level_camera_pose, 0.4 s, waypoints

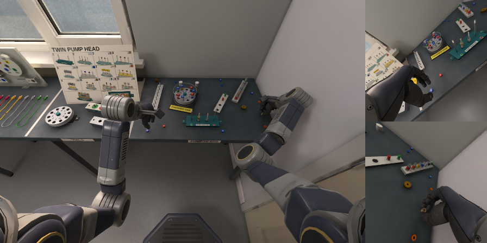R 420 593 518, 0 100 0, 12 0 99, 7, tips 15 35 125, 24 56 126, 6 58 125, -9 40 62, -21 39 56. L -141 506 386, 0 100 -1, -14 -1 -99, 20, tips 15 -29 125, 24 -64 126, 7 -64 125, -10 -41 66, -21 -39 60. Base. Head 0 52. Camera 635, 0 79 61, 100 0 0
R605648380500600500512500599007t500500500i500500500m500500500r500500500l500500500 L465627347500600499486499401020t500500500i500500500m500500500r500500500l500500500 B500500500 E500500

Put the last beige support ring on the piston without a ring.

R587640378500600500490500600000t501505499i499497499m500498499r499501498l500501499 L465627346500600499486499401020
